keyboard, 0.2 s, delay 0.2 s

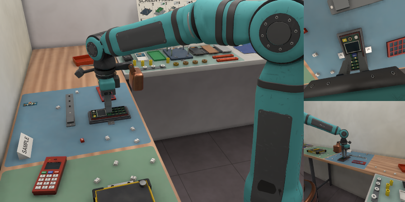R -154 513 863, 0 100 0, -26 0 96, 22. Camera 1372, 0 49 87, 100 0 0

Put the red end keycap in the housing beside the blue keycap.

> a13 r8 s30 q2 z2
